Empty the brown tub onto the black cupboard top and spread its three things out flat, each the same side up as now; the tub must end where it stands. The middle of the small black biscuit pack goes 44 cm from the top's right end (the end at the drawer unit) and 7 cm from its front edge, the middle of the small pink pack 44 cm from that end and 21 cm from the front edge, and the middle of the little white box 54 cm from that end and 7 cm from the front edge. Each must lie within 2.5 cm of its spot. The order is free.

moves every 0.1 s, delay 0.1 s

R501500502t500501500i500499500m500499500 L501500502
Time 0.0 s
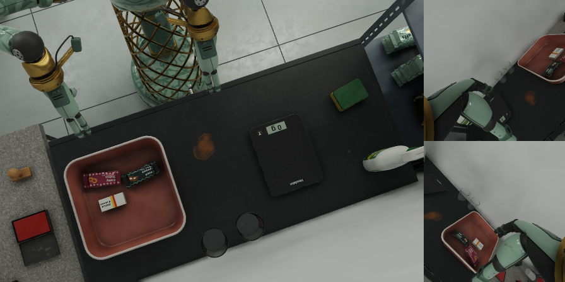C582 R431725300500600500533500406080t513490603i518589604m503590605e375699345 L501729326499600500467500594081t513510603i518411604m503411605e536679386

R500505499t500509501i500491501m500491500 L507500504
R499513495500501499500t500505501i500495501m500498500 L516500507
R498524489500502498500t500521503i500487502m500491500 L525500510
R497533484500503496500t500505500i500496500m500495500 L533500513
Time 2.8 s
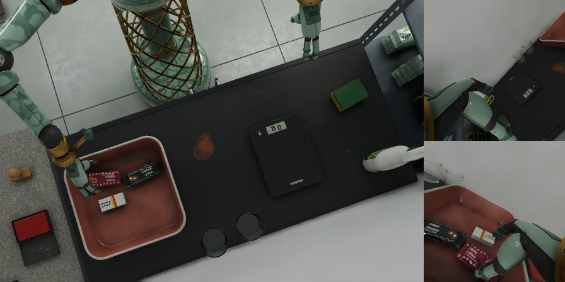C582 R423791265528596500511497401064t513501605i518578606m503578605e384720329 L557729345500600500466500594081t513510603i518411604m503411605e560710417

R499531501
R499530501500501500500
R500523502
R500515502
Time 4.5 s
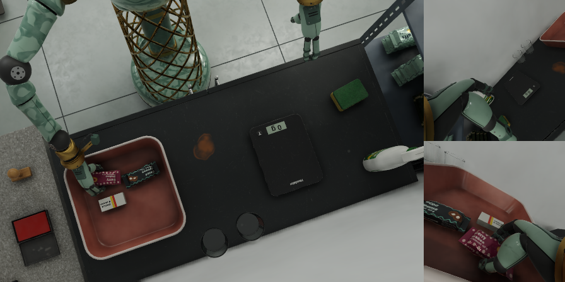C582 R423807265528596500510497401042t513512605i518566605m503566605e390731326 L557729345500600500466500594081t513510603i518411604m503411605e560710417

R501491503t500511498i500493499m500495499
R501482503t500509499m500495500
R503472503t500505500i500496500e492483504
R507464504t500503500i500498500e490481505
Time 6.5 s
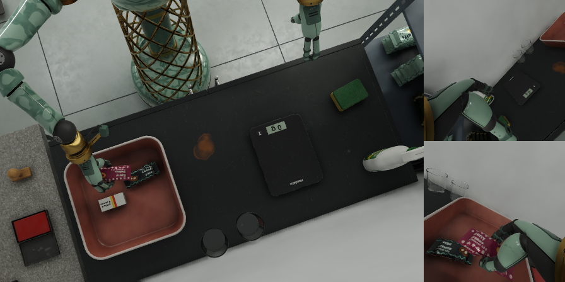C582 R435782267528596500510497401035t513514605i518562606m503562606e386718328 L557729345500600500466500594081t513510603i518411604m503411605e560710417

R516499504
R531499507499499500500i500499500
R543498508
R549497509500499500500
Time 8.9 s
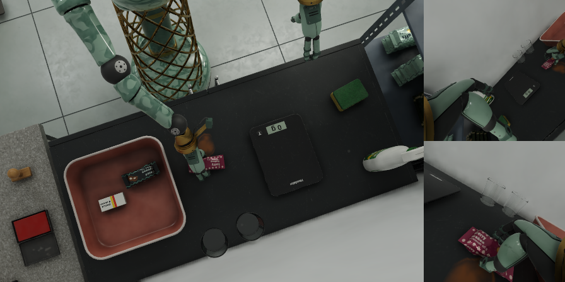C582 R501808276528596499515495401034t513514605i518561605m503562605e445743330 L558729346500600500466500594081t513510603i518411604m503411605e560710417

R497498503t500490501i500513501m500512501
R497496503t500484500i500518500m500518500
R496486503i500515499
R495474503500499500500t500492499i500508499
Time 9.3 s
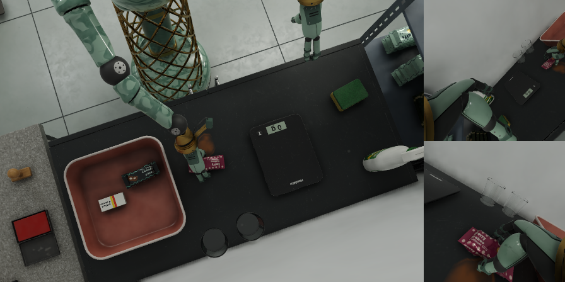C582 R501808276528596500515495401054t513506606i518573606m503573606e444742330 L558730345499600500466500594081t513510603i518411604m503411605e560710417

R489463502499497502500m500503499
R481457500499495504500
R470462498500494506500m500501500e470471487
R460472497500492508500
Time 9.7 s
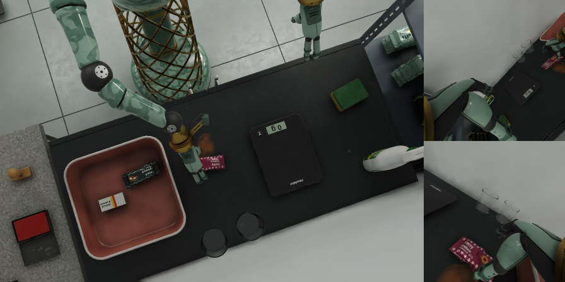C582 R497793276525597499519495402070t513498605i518581605m503581605e435728322 L558729345499600500466500594081t513510603i518411604m503411605e560710417

R454482495499491508500
R451491494499491508500
R449497494499492508500
R450501494499492508500
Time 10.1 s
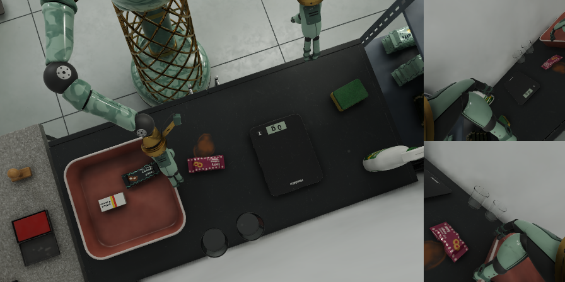C582 R478784273513599501532496405071t513498605i518581605m503581605e418719319 L557729345499600500466500594081t513510603i518411604m503411605e560710417

R452503494499493508500
R456506495500494506500e476503504
R471511497500496504500
R485515499499498503500
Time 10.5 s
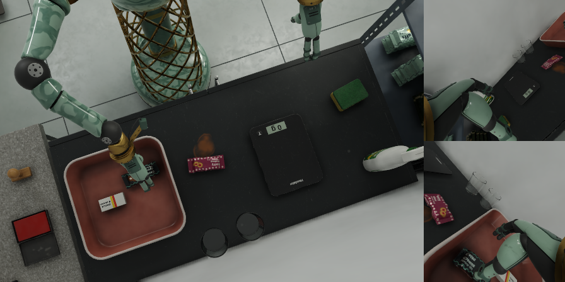C582 R457785269503600500542499409071t513498605i518581605m503581605e405717320 L558729345499600500466500594081t513510603i518411604m503411605e560710417

R494511501
hold
hold
hold
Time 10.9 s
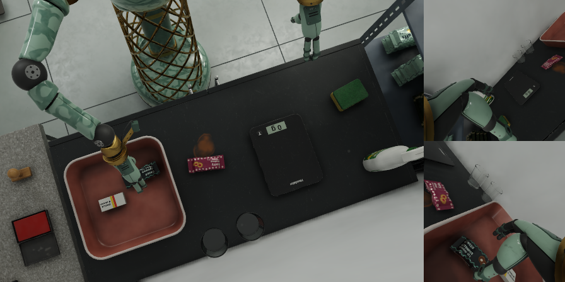C582 R453790269500600500544500410071t513498605i518581605m503581605e404719321 L558729345499600500466500594081t513510603i518411604m503411605e560710417

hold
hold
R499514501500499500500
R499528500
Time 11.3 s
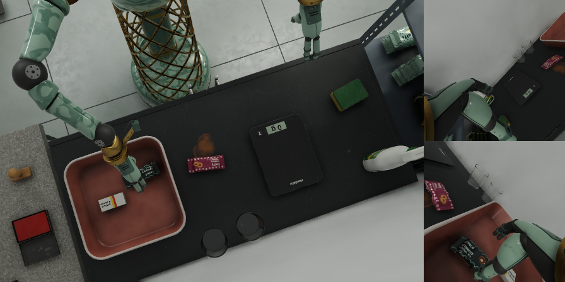C582 R453790269500600499544499410071t513498605i518581605m503581605e404719320 L558729346500600500466500594081t513510603i518411604m503411605e560710417

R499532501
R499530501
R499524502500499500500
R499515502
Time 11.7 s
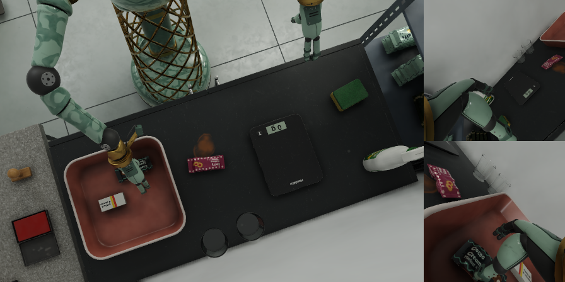C582 R453804268500600500545500411071t513497604i518581605m503581605e408727320 L558729345499600500466500594081t513510603i518411604m503411605e560710417

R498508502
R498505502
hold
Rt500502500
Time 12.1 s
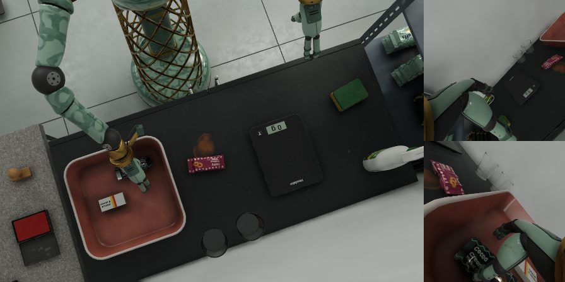C582 R453806269499600500545500411072t513496604i518581605m503581605e410730320 L558729346499600499466500594081t513510603i518411604m503411605e560710417

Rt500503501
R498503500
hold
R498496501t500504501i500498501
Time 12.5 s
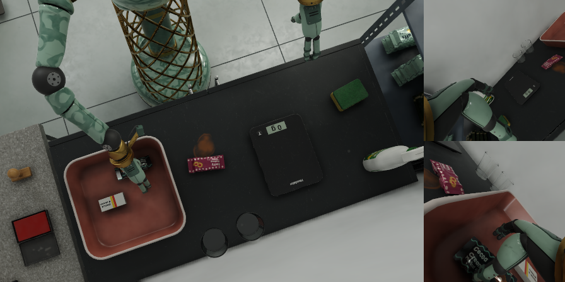C582 R453806269499600500545501411073t513496604i518581605m503581605e410730320 L558729346499600500466500594081t513510603i518411604m503411605e560710417

R498483500t500508501i500495501m500498500
R492478505t500501500i500499500m501500500
R482483515t500503500i500498500m500499500e472487506
R481496518t500500499i500500499m500498500e476500506
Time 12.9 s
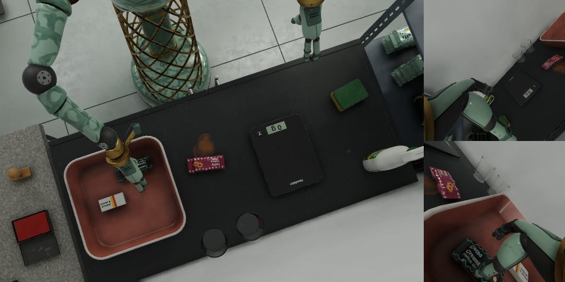C582 R451800270499600500545500411066t513500605i518578606m504581605e406725320 L558730345499600500466500594081t513510603i518411604m503411605e560710417

R489513512t500501500i500499500m500499500
R496522506t500499500i500501500m500498500
R499519502t500499500
R500512501
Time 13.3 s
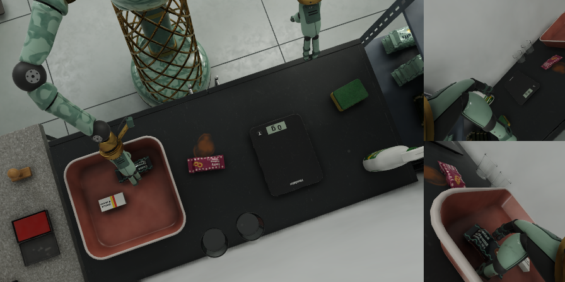C582 R447805274500600500546500411065t513501605i518578606m504579605e400728322 L557729346500600499466500594081t513510603i518411604m503411605e560710417

hold
hold
hold
hold
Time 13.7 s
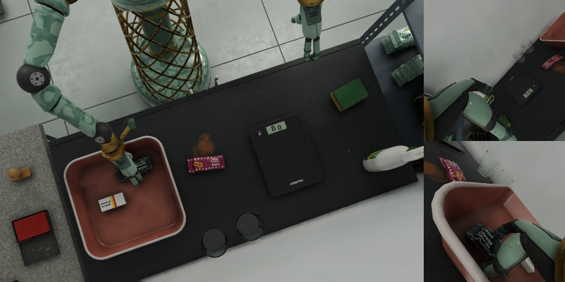C582 R447807273499600500546500411065t513500605i518579606m504578605e401730322 L558729345499600500466500594081t513510603i518411604m503411605e560710417

hold
hold
hold
hold
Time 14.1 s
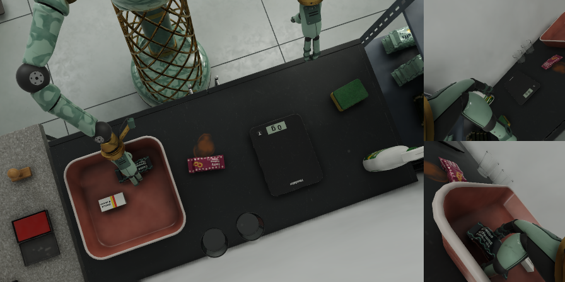C582 R447807273500600500545500411065t513500605i518579606m504578605e401730322 L558729345500600500466500594081t513510603i518411604m503411605e560710417

hold
hold
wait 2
Rt500502500i500498500m500497500
Rt500511500i500490500m500488500
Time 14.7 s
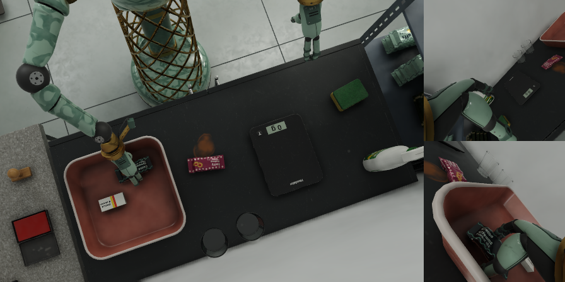C582 R447807273500600500545500411065t513500605i518579606m504578605e401730322 L558729345500600500466500594081t513510603i518411604m503411605e560710417

Ri500489500m500488500
Rt500510500i500490500m500495500
Rt500503500i500496500m500496500
Rt500503500i500497500
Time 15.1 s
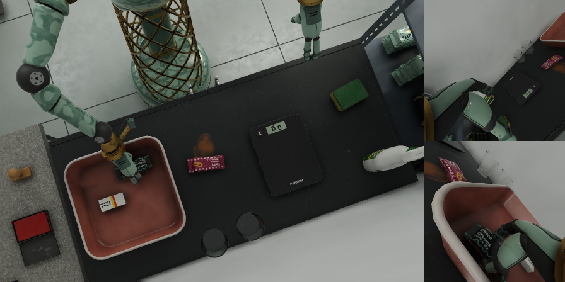C582 R447807273500600500545500411043t513511605i518567606m504568605e401730322 L558729345499600500466500594081t513510603i518411604m503411605e560710417

Rt500501500m500499500
Rt500505499i500495499m500498499
Rt500510499i500491499m500496499
Rt500511498i500491499m500495499
hold
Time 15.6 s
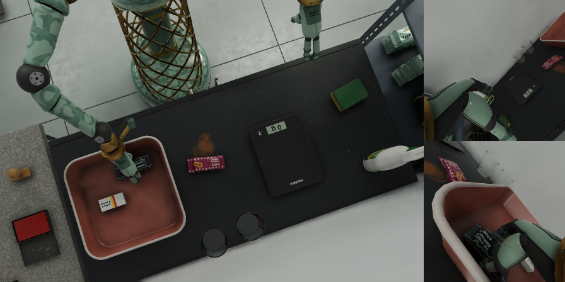C582 R447807273500600500545500411037t513514604i518564605m504565605e401730322 L558729345500600500466500594081t513510603i518411604m503411605e560710417

R499492502t501506499m500496500
R499483502t501504500i500496500m500497500
R501472503t500502500i500497500
R504464506
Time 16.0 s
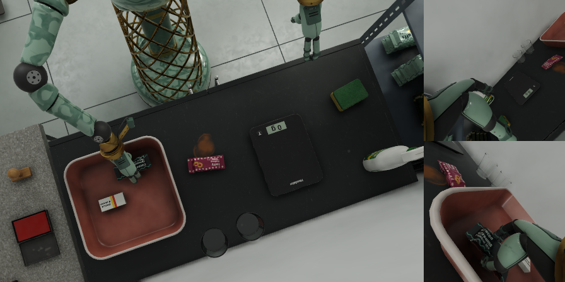C582 R447803273500600500545500411033t513516604i518561605m504562605e400727322 L558729345499600500466500594081t513510603i518411604m503411605e560710417

R510462511500502500500t500503500
R516464515t500502500e500483501
R518472517500502499500i500498500
R517481516
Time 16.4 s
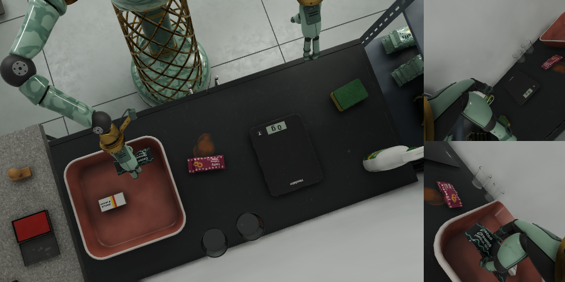C582 R451787277499600499544500410034t512515605i518561606m504562605e398718322 L557729345500600500466500594081t513510603i518411604m503411605e560710417

R511490511
hold
R499500501501500500500t500502500
hold
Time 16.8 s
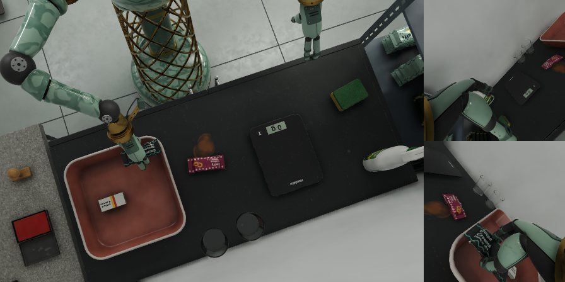C582 R457782282500600499543499410034t512515605i518561606m504562605e399715322 L558729345499600500466500594081t513510603i518411604m503411605e560710417

hold
hold
hold
hold
R508495509500501500500
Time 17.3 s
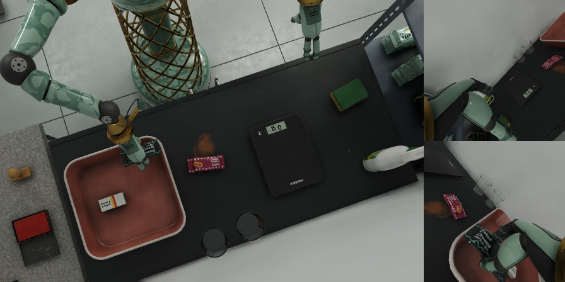C582 R457782282500600500543500410035t512514605i518561606m504562605e399715322 L558729345500600500466500594081t513510603i518411604m503411605e560710417

R518492518
R528497526500502500500
R536503532500503500500
R539507534500504500500e539509493
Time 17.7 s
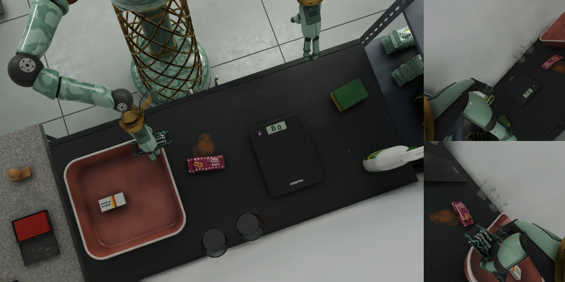C582 R466781290500600500540500408035t512514605i518561606m504562605e404713321 L557729345500600500466500594081t513510603i518411604m503411605e560710417

R538511533500504500500
R535519531500503499500
R530527528500503499500
R521534521500503499500
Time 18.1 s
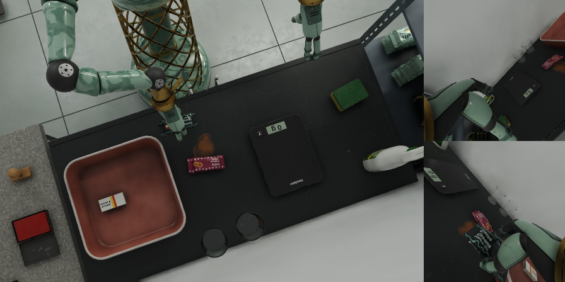C582 R484787304500600500535500406035t512514605i518561606m504562605e422718319 L558730345499600500466500594081t513510603i518411604m503411605e560710417

R513538514500502499500
R506535508
R502529503500500500500
R499521501
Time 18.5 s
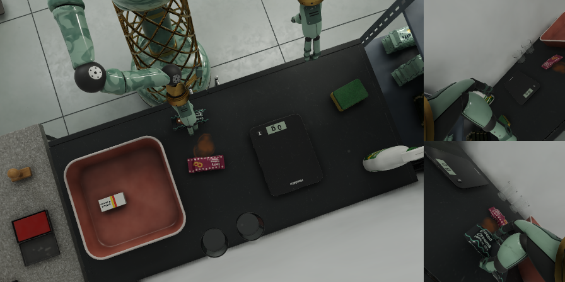C582 R489803309500600500532500405035t512514605i518561606m504562605e434729322 L558729345500600500466500594081t513510603i518411604m503411605e560710417

R498514501
R499507501
hold
R498500501
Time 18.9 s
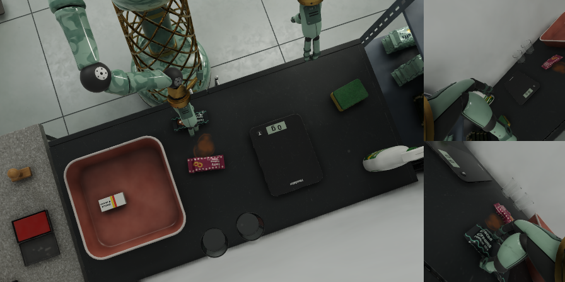C582 R490808309500600500532500405035t512514605i518561606m504561605e436734323 L558729345500600500466500594081t513510603i518411604m503411605e560710417

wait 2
Ri500499499
R498499501t501500500i500502500m500502501
Rt500493500i500509500m500509501
R499497501t500489500i500514500m500514500
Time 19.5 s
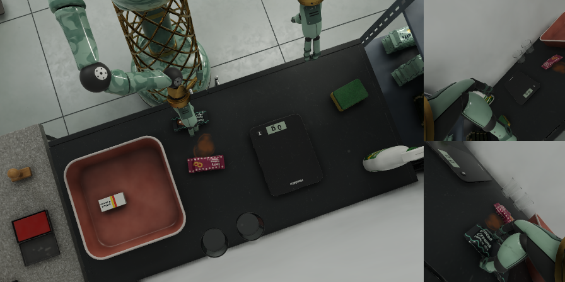C582 R490808309500600500532500405035t512514605i518562606m504562605e435733323 L558729345499600500466500594081t513510603i518411604m503411605e560710417

R499486501t500489500i500512500m500512500e498495498
R497475499m500507499
R492465494499500500500
R486459488
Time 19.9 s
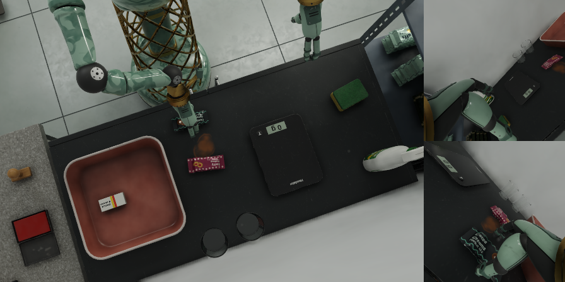C582 R489802309500600500532500405060t512503605i518576606m504576606e434730322 L558730345499600500466500594081t513510603i518411604m503411605e560710417

R478464480498500501500
R471473472498500501500
R467482467498500501500e469488498
R465489465497500501500e468494500
